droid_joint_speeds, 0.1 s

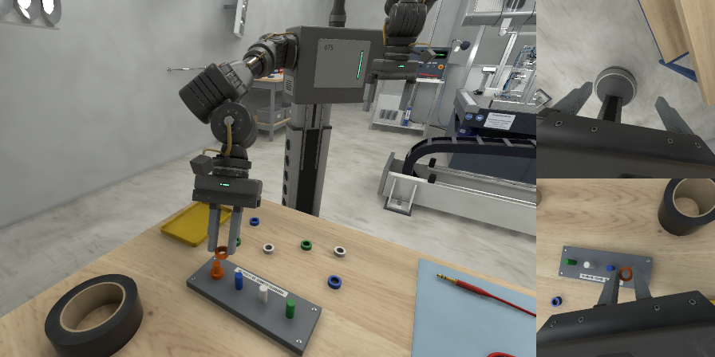R joints 70 37 -42 42 -65 -44 92, 738 -520 84, 43 -20 -88, -42 -91 0, 24. L joints 137 -9 -126 100 -39 39 -159, 456 -26 257, 0 0 -100, 0 -100 0, 110. Torso joints 751. Camera 1084 -534 390, -86 23 -45, 25 97 3

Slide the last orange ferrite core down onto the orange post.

[-0.01, 0.05, 0.00, 0.02, -0.01, 0.05, -0.07, 0.87, 0.00, 0.00, 0.00, 0.00, 0.00, 0.00, 0.00, 0.00, 0.000]
